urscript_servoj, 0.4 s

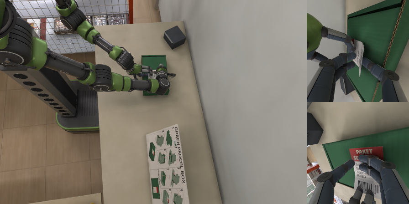R joints -4 30 38 73 -73 72, 621 -17 897, 5 47 -88, -9 -88 -47, 8, tips 0 -16 145, 12 10 144, -12 9 144. L joints -38 6 79 -11 -72 42, 551 -30 907, 83 2 -56, -56 -1 -83, 11, tips 0 15 145, 12 -12 146, -12 -13 146. Torso joints 788. Base. Camera 446 -613 2103, 10 31 -95, 100 -5 8
servoj([-0.0719, 0.5257, 0.6595, 1.2677, -1.2738, 1.2586]) # right
rq_move(239) # right
set_thumb([0.000, -0.016, 0.145]) # right
set_index([0.012, 0.010, 0.144]) # right
set_middle([-0.012, 0.009, 0.144]) # right
servoj([-0.6642, 0.1038, 1.3721, -0.1860, -1.2635, 0.7282]) # left
rq_move(233) # left
set_thumb([0.000, 0.015, 0.145]) # left
set_index([0.012, -0.012, 0.146]) # left
set_middle([-0.012, -0.013, 0.146]) # left
set_torso([0.788])
set_base([0.000, 0.000, 0.0000])

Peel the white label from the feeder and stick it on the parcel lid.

servoj([-0.0721, 0.5393, 0.6110, 1.2790, -1.2656, 1.2258]) # right
rq_move(197) # right
set_thumb([0.000, -0.016, 0.146]) # right
set_index([0.012, 0.029, 0.151]) # right
set_middle([-0.012, 0.032, 0.151]) # right
servoj([-0.6826, 0.0785, 1.4156, -0.1886, -1.2853, 0.7433]) # left
rq_move(206) # left
set_thumb([0.000, 0.023, 0.145]) # left
set_index([0.012, -0.018, 0.146]) # left
set_middle([-0.012, -0.018, 0.146]) # left
set_torso([0.787])
set_base([0.000, 0.000, 0.0002])
